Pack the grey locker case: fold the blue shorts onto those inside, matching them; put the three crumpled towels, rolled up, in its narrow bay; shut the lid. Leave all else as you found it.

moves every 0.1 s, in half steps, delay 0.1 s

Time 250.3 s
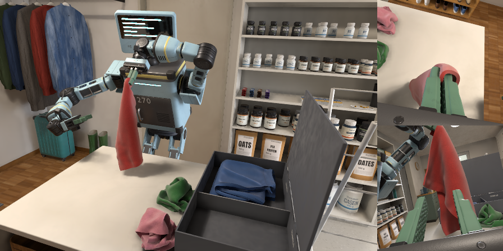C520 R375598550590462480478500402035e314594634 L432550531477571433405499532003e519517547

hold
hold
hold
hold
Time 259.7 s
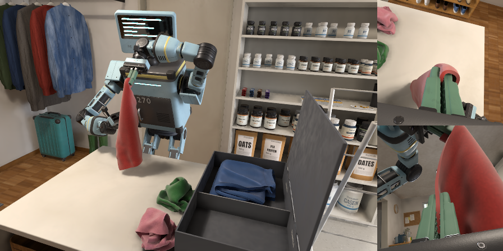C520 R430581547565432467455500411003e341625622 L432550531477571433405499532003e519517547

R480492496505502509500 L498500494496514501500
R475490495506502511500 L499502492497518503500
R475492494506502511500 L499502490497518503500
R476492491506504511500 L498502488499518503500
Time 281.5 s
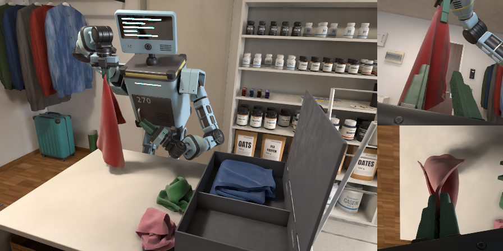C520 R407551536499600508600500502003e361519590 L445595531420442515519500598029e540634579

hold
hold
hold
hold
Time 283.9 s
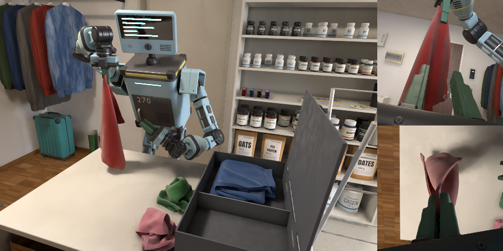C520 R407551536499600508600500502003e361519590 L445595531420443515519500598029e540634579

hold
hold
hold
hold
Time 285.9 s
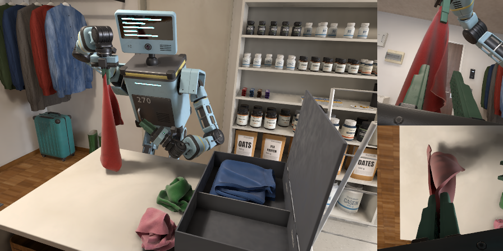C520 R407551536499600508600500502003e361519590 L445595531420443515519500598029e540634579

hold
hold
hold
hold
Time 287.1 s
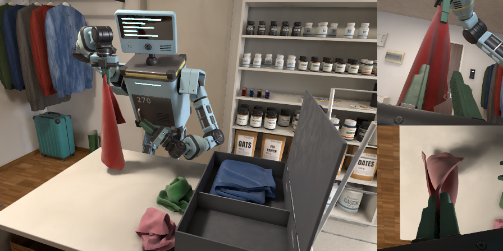C520 R407551536499600508600500502003e361519590 L445595531420443515519500598029e540634579

hold
hold
hold
hold
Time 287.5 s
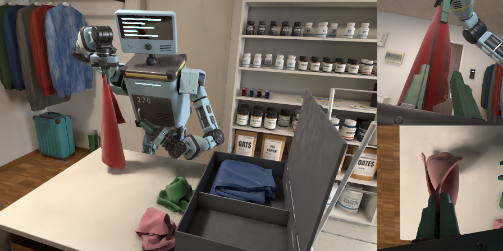C520 R407551536499600508600500502003e361519590 L445595531420443515519500598029e540634579

hold
hold
hold
hold
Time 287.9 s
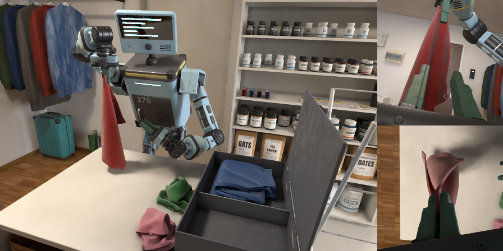C520 R407551536499600508600500502003e361519590 L445595531420443515519500598029e540634579

hold
hold
hold
hold
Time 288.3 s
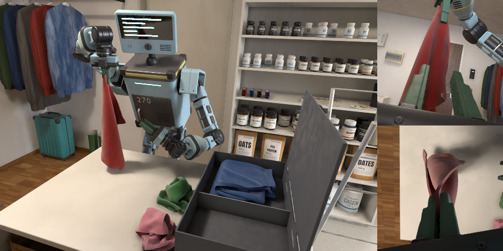C520 R407551536499600508600500502003e361519590 L445595531420443515519500598029e540634579

hold
hold
hold
hold
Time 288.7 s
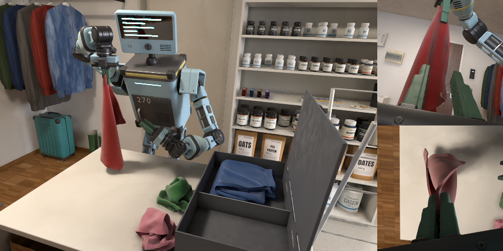C520 R407551536499600508600500502003e361519590 L445595531420443515519500598029e540634579

hold
hold
hold
hold
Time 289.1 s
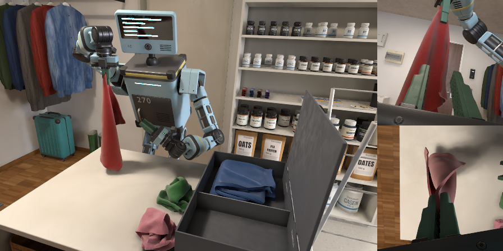C520 R407551536499600508600500502003e361519590 L445595531420443515519500598029e540634579

hold
hold
hold
hold
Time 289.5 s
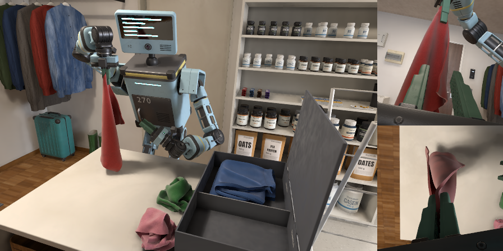C520 R407551536499600508600500502003e361519590 L445595531420443515519500598029e540634579

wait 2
L491500505501504504500
L480500511502508508503
L477500512503510510500
L477498512503510510500
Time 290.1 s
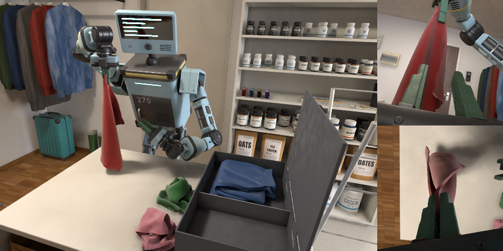C520 R407551536499600508600500502003e361519590 L443595532422439518523499597032e538636579

L475498513503510510500
L473498515502512512500
L473500513502512512500
L473500513504512511500
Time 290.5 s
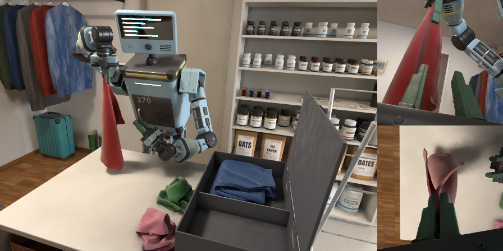C520 R407551536499600508600500502003e361519590 L437595535430433523531500595032e530638578

L471498516504514511500
L470496516504512511500
L469498514502508508500
L469498514501504504497
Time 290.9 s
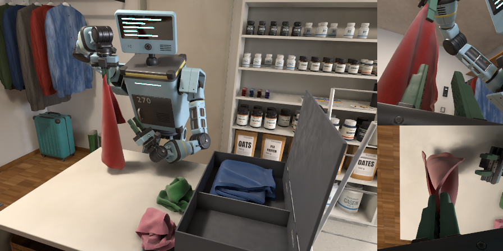C520 R407551536499600508600500502003e361519590 L431595539438426527540500592032e520640577

L468496513500500500497e482502495
L468494513e486502496
L471494514e483502499
L473494513e482500502
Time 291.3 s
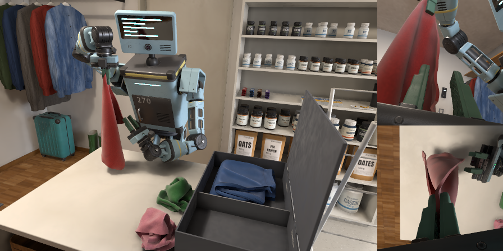C520 R407552536499600508600500502003e361520590 L424594541439426527540500592029e516640577

L473494513e483500499
L474494511500500500496
L478492509
L480490509
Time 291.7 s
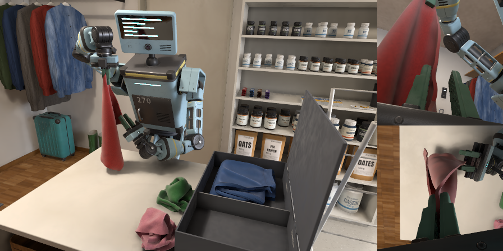C520 R407552536499600508600500502003e361520590 L418592544439426527540500592025e512640577

L487494506
hold
hold
L500500500500500500487
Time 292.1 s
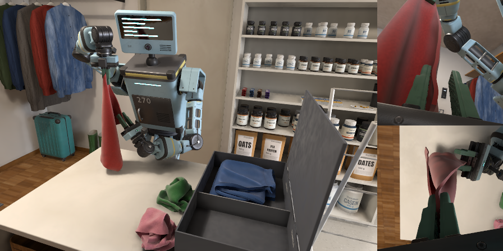C520 R407551536499600508600500502003e361519590 L416591545439426527540500592025e510640577

hold
R500500500
hold
L500500500500500500494
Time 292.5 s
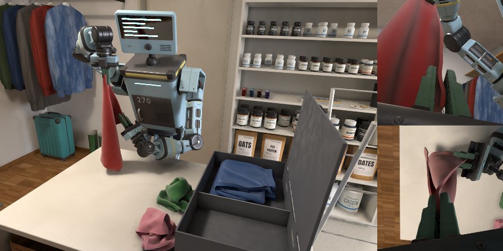C520 R407551536499600508600500502003e361519590 L416591545439426527540500592012e510640577

hold
hold
hold
hold
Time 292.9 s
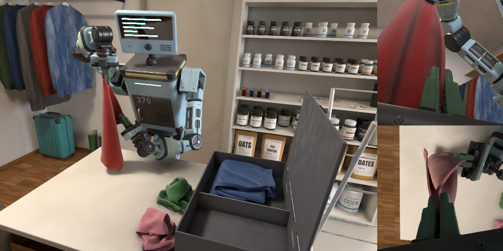C520 R407552536499600508600500502003e361519590 L416591545439426527540500592004e510640577

L498500501
hold
hold
hold
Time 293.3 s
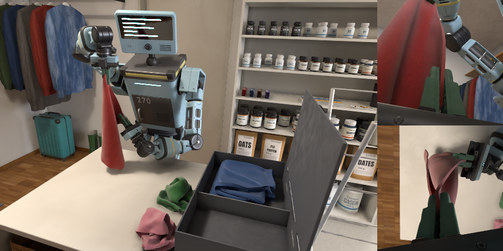C520 R407552536499600508600500502003e361519590 L416591545439426527540500592004e509640577

hold
hold
hold
hold
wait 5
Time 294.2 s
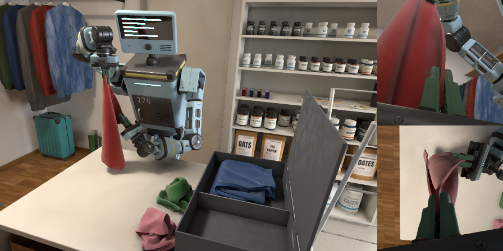C520 R407552536499600508600500502003e361519590 L416591545439426527540500592004e509640577

hold
hold
hold
hold
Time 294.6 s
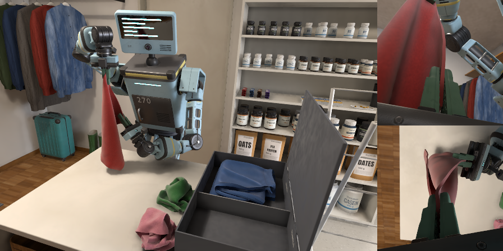C520 R407552536499600508600500502003e361519590 L416591545439426527540500592004e509640577

hold
hold
hold
hold
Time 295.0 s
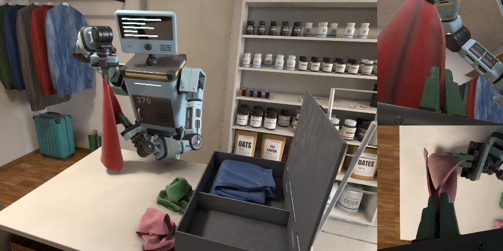C520 R407552536499600508600500502003e361519590 L416591545439426527540500592004e509640577

hold
hold
hold
hold
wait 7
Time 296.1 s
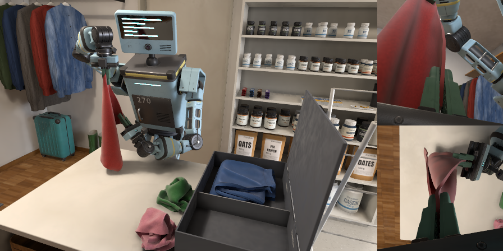C520 R407552536499600508600500502003e361519590 L416591545439426527540500592004e509640577

hold
hold
hold
hold
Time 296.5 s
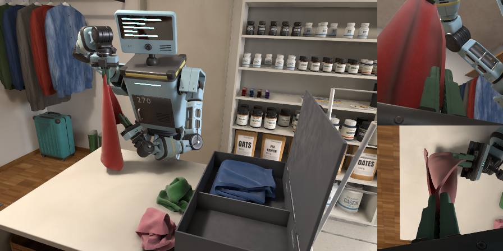C520 R407552536499600508600500502003e361519590 L416591545439426527540500592004e509640577

hold
hold
hold
hold
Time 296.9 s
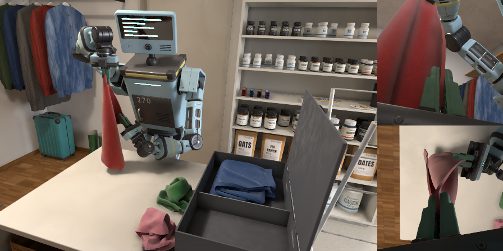C520 R407552536499600508600500502003e361519590 L416591545439426527540500592004e509640577

hold
hold
hold
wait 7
L500498500
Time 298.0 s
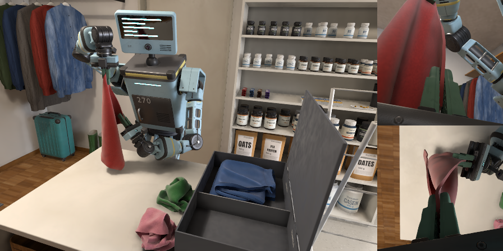C520 R407552536499600508600500502003e361519590 L416591545439426527540500592004e509640577

hold
hold
hold
hold
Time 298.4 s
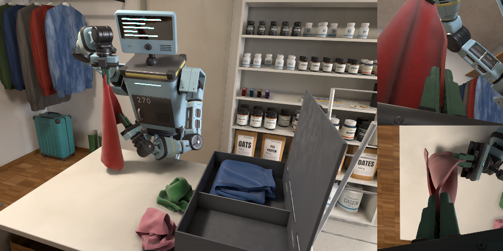C520 R407552536499600508600500502003e361519590 L416591545439426527540500592004e509640577

hold
hold
hold
hold
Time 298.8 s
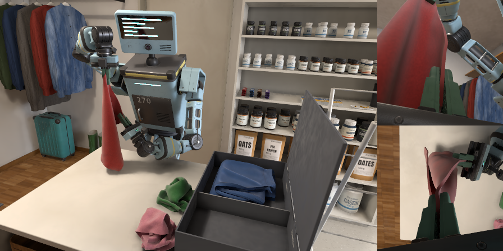C520 R407552536499600508600500502003e361519590 L416591545439426527540500592004e509640577

hold
hold
hold
hold
R497502497506508498500 L501498497499500498500
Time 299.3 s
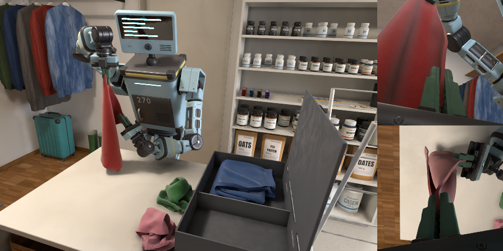C520 R407552536499600508600500502003e361519590 L416591545439426527540500592004e509640577

R494502496509516495500 L504496492498500494500
R494504494509520495500 L504496488498500494500
R494504494509522495500 L504498488498500494500
R492504496511522494500 L505496490498500494500
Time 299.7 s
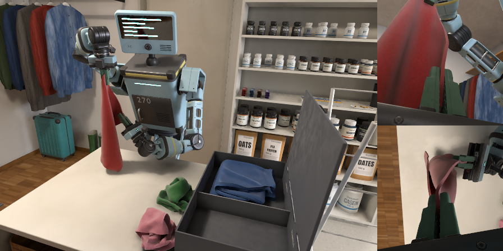C520 R406552535503599513600498492003e362521589 L416590544437428528540500592004e511639575

R492502496511522494500 L507494489498500494500
R494504494509522495500 L504496488498498494500
R494504494511524494500 L504496488498498494500
R494504496511524496500 L504496488496500493500
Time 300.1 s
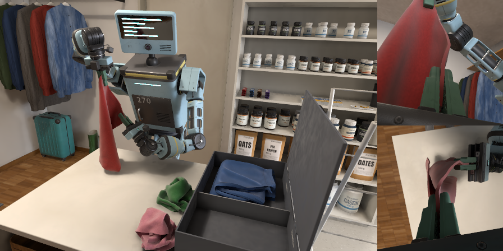C520 R404553534510598520597495476003e362523588 L417589541433431529540500592004e513638573

R494504496511524494500e501502497 L506496485496500493500
R492504494511524494500 L506496485498500494500
R492504494511526494500 L504496488498500494500
R492506494513526494500 L504494488498500492500
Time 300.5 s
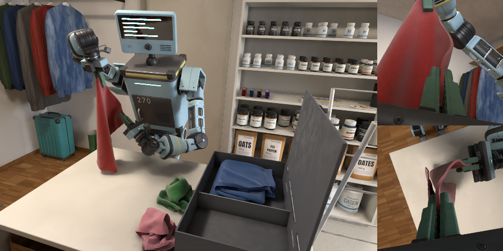C520 R403554533518595525591494458003e362524587 L418588538430435530540500592004e516636569

R492506494513526494500 L504494486498498492500
R494506494513526494500 L503494484498498492500
R492506494513528494500 L505494484498500492500
R492506494513528494500 L505494484498500492500
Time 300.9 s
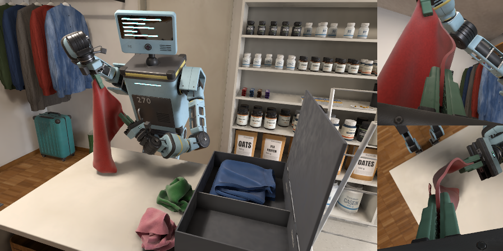C520 R401555532528591530580495441003e361527585 L419587535426440531539500592004e518633566

R492506494513528494500 L504494486496500493500
R492506494513530494500 L505492484496500493500
R492506494512530492500 L505492484498498492500
R494506494509528489500 L503494484498498492500
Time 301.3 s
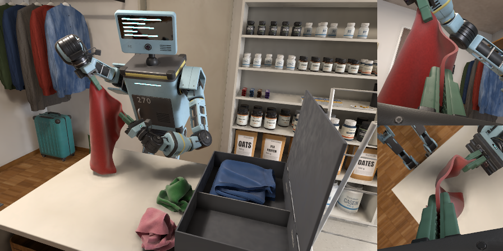C520 R399556530539587531566498424003e358530585 L420586532423445533539500592004e521630562

R493506492506528485500 L503494484497498490500
R493506492505530484500 L503494484497498490500
R492508494503530482500 L504492486497500490500
R492508494503528482500e451512529 L503492484497498490500
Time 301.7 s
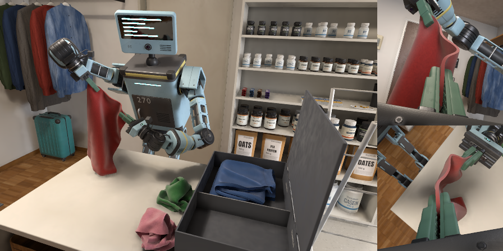C520 R398558529553580526548497412003e351534587 L421585528419451533538499593004e523626558

R492506494503528482500 L503492484495498491500
R492506494503530482500 L504494486496498493500
R490506495503530482500 L503492484498498492500
R490508495503528482500 L503494484497498490500
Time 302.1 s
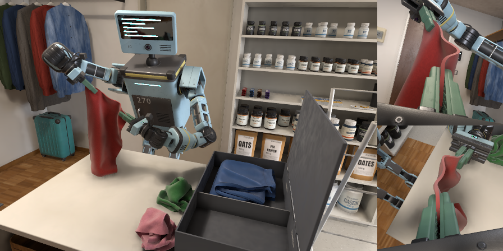C520 R396559527568572515527494404003e340537593 L422583525416457533537500593004e526622555

R492508494501528483500 L503492484497498490500
R491510492501528483500 L503492484497498490500
R489510493503528482500 L501492483498500492500
R489508491503526482500 L503492482498500492500
